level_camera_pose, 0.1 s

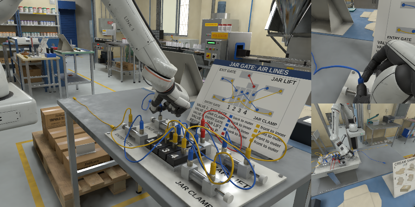R 27 311 915, -33 81 49, 82 0 57, 0, tips 26 52 155, 26 79 157, 9 64 89, -14 62 79, -32 59 72. Base. Camera 390, 1 29 96, 100 -2 0
R507578479467581549582500557000t500500500i500500500m500500500r500500500l500500500 B500500500

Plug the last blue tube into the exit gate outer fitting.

Rt501511495i502491496r500500499
